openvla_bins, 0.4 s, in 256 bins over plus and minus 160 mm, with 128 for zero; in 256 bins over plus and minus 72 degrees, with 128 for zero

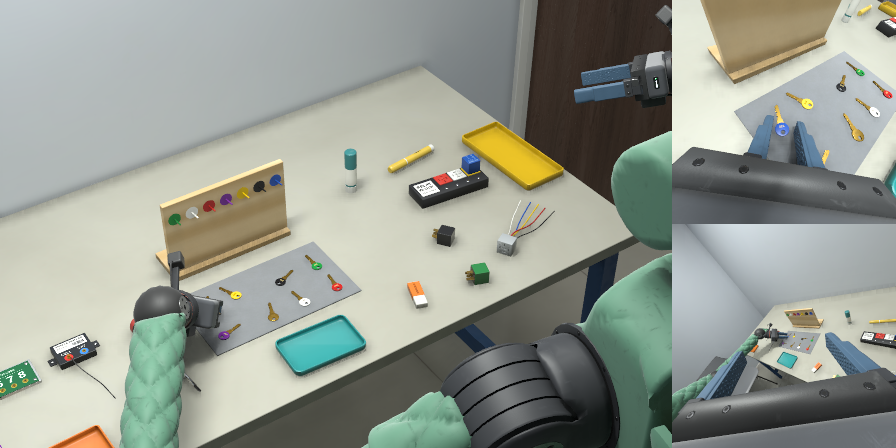R 385 -212 1724, -93 13 34, 29 -34 90, 110. L -232 148 2006, 23 2 97, 96 16 -23, 30. Camera 2188, -2 -78 -63

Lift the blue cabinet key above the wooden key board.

128 128 128 128 128 128 255 128 129 129 128 127 127 0
